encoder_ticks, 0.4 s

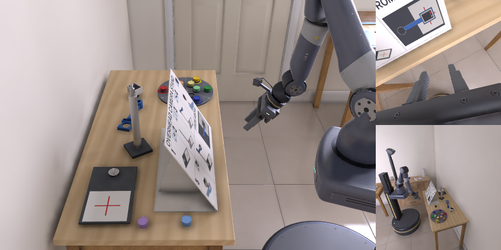R joints 29 45 125 132 28 13, 419 -112 94, 58 8 -81, 13 -99 0, 40. Torso joints 518. Base. Camera 249 988 898, 27 -75 -60, -94 -34 0
2384,2560,3471,3547,2369,2199,40,518,0,0,2048

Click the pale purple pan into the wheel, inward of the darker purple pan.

2384,2560,3470,3546,2369,2201,40,518,-14,14,2048
